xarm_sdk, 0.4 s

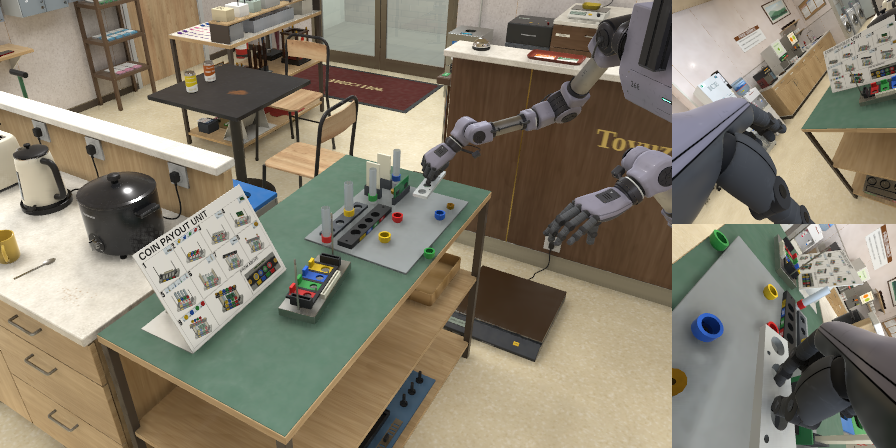R 465 -500 99, 22 -27 -94, 90 43 8, 1, tips 13 35 124, 21 59 126, 5 44 67, -11 40 59, -27 38 54. L 470 294 367, 34 -4 -94, -94 -3 -33, 96, tips 15 12 123, 26 -105 124, 5 -106 125, -16 -106 122, -40 -102 103. Base. Camera 1238 1239 1116, -20 -82 -53, -97 25 -3
right.set_servo_cartesian([465.3, -500.0, 99.2, 174.9, 19.6, 113.9])
right.set_gripper_position(7)
right.move_thumb(12.6, 35.3, 124.0)
right.move_index(21.4, 58.6, 125.7)
right.move_middle(5.0, 43.6, 67.0)
right.move_ring(-11.4, 40.0, 58.9)
right.move_little(-27.1, 37.6, 54.3)
left.set_servo_cartesian([470.5, 293.6, 367.1, -160.4, -2.4, -89.3])
left.set_gripper_position(850)
left.move_thumb(15.0, 12.0, 123.1)
left.move_index(25.9, -105.4, 124.4)
left.move_middle(5.0, -106.2, 125.3)
left.move_ring(-16.1, -106.3, 121.7)
left.move_little(-39.7, -102.0, 103.2)
base.move(0.0, 0.0, 0.0)

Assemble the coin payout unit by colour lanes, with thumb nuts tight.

right.set_servo_cartesian([493.4, -501.3, 202.8, 174.9, 19.5, 111.8])
right.set_gripper_position(0)
right.move_thumb(18.6, 52.3, 118.0)
right.move_index(20.5, 40.6, 118.4)
right.move_middle(5.0, 44.7, 63.2)
right.move_ring(-11.4, 41.0, 56.7)
right.move_little(-27.2, 38.9, 51.8)
left.set_servo_cartesian([470.4, 293.5, 367.0, -160.4, -2.4, -89.3])
base.move(0.3, 0.0, 0.0)
